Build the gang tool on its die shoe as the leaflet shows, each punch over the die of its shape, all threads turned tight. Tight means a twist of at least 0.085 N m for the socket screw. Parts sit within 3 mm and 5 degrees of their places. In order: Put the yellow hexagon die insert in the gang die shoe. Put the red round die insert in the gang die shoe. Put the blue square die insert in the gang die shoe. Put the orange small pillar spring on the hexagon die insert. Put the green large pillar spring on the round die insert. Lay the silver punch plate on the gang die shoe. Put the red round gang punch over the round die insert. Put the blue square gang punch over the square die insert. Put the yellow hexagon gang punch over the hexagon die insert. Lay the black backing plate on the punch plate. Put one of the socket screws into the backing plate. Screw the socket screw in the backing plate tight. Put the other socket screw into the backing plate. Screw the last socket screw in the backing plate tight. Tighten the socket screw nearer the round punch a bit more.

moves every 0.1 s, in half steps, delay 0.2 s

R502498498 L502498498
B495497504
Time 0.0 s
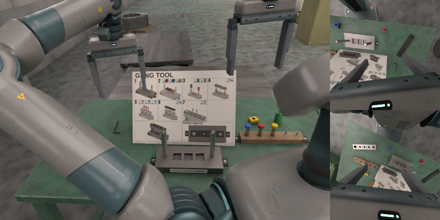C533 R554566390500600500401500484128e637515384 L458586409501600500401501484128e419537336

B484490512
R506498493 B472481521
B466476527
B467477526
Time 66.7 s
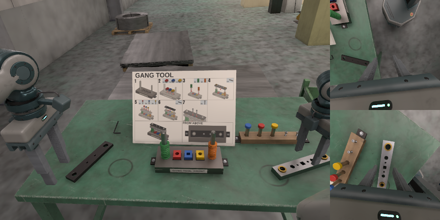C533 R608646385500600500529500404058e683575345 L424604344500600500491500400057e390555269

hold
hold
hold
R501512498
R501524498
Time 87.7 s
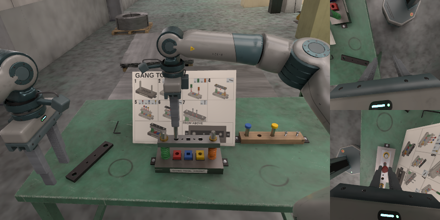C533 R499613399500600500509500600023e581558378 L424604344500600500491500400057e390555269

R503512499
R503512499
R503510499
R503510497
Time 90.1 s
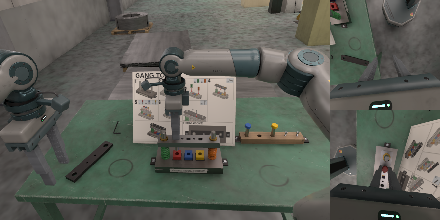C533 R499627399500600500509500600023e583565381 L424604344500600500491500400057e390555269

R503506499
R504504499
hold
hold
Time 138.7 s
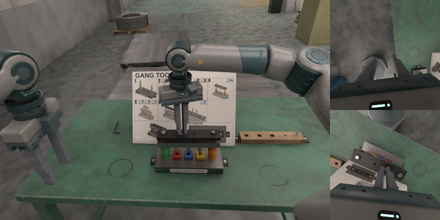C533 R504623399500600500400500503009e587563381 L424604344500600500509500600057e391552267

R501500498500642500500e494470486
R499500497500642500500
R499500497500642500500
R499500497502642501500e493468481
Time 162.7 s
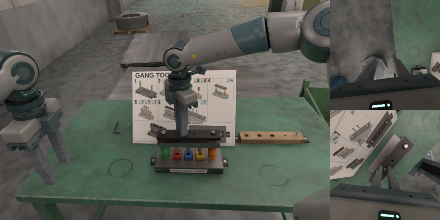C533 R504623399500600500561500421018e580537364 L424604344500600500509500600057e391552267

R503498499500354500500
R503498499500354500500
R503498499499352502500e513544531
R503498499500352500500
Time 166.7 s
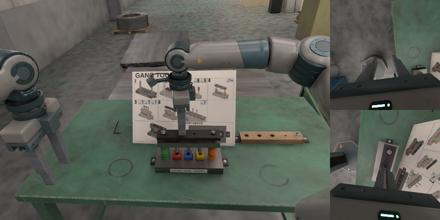C533 R504623398501600500524500597007e586556378 L424604344500600500509500600057e391552267

R500498500502646501500
R500498500502648501500e485460474
R500498500502646501500
R500498500502646501500
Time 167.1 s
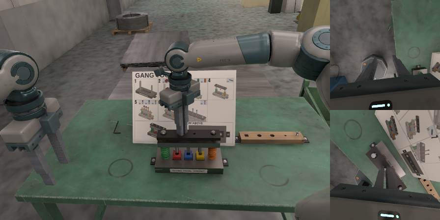C533 R504623398500600500590500544007e585549374 L424604344500600500509500600057e391552267

R500498500502646501500e479460468
R502498501502648501500
R502498501502648501500
R502498501500646500500
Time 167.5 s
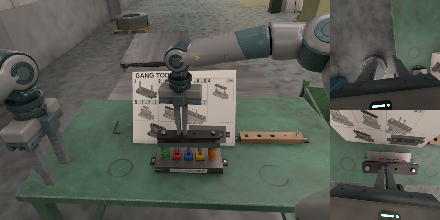C533 R504623398500600500591500460007e583542369 L424604344500600500509500600057e391552268

R502498501500646500500e465460459
R502498501501646498500
R502498501501642498500
R502498501501602498500
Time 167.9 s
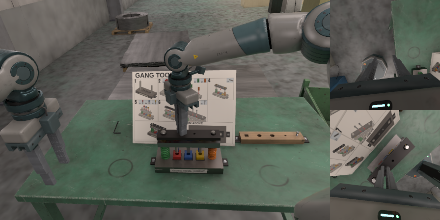C533 R504623398500600499527499404007e578534362 L424604344500600500509500600057e391552267

R502498501502556501500
hold
hold
hold
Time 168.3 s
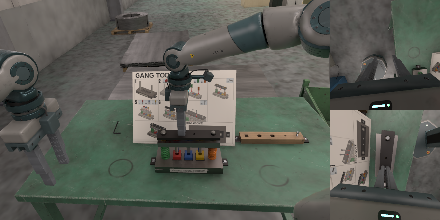C533 R504623398500600500482500402007e575531357 L424604344500600500509500600057e391552268

hold
R503498499500498500511
hold
hold
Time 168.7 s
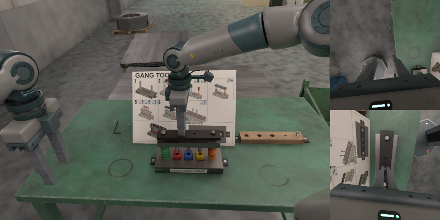C533 R504623399500600500481500402018e575531357 L424604344500600500509500600057e391552268

R503498499
R503498499502478501500
R503498499502432501500
R503498499500388500500
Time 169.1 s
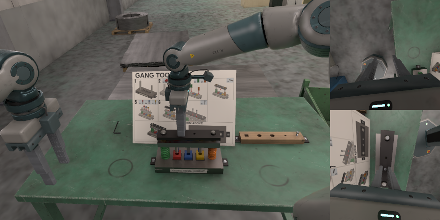C533 R504623399500600500485500401018e575531358 L424604344500600500509500600057e391552267

R504498499500364500500
R503498499500356500500
R503498499500354500500
R503500497500354500500
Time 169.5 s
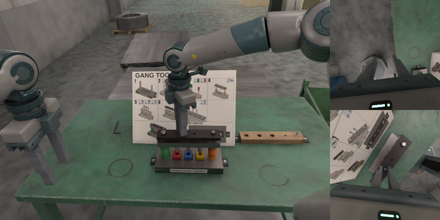C533 R504623399500600500554500416018e580537364 L424604344500600500509500600057e391552267

R503498499500354500500e516546536
R503498499500354500500
R503498499500354500500
R503500499500352500500
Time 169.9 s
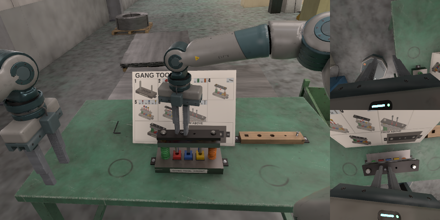C533 R504623399500600500599500487018e584544370 L424604344500600500509500600057e391552267

R503500499500352500500e508544528
R503498499499354502500
R503498499500354500500
R503498499500354500500
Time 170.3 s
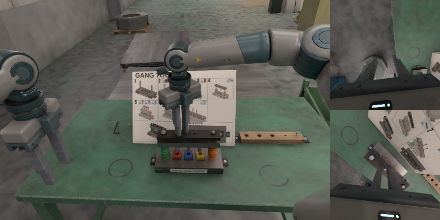C533 R504623399500600500573500568018e586551375 L424604344500600500509500600057e391552267

R503498499500352500500e500538519
R503498499500354500500
R503498499500354500500
R503498497500354500500
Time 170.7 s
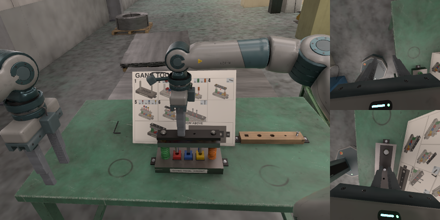C533 R504623399500600500494500600018e587558379 L424604344500600500509500600057e391552267

R503500497500352500500
R503498499500352500500e494532513
R503500499500352500500
R503498499500354500500
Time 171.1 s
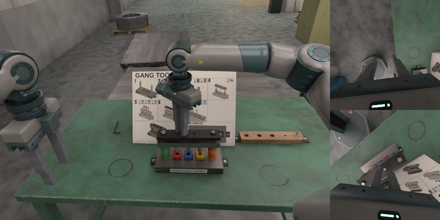C533 R504623399500600500419500559018e587564382 L424604344500600500509500600057e391552267

R503498499500354500500
R503498499500354500500
R503498499501354498500e487524507
R503498499501374498500
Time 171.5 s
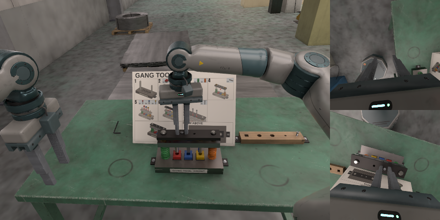C533 R504623399500600500403499476018e587569384 L424604344500600500509500600057e391552267

R503498497500420500500
R503500497500464500481
hold
R503498499
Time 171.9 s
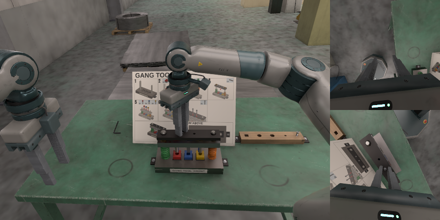C533 R504623399500600499431500428009e586572384 L424604344500600500509500600057e391552267

hold
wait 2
R503498499500548500500e502466488
R503498499500598500500
R503498499502634501500
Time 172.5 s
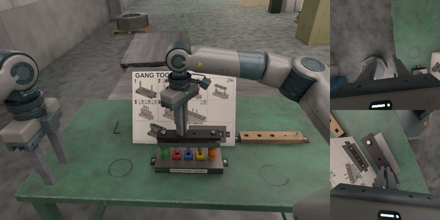C533 R504623399500600500430500428008e586570384 L424604344500600500509500600057e391552267

R503498499500646500500e500466487
R503498499500648500500
R501498498500648500500
R501498498500648500500
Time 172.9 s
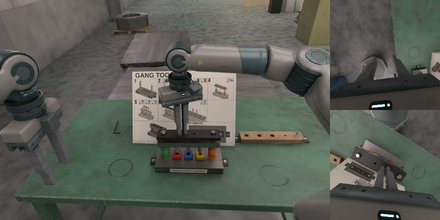C533 R504623399500600500400500497008e587563381 L424604344500600500509500600057e391552267

R501498498500646500500
R501498498500640500500
R501498498500632500500
R500498500500630500500
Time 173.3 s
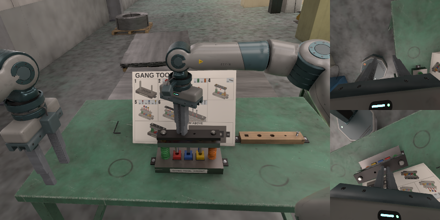C533 R504623399500600500434500575008e587558379 L424604344500600500509500600057e391552267

R500498500500636500500
R500498500502642501500
R500498500502646501500e489462476
R500498500502648501500
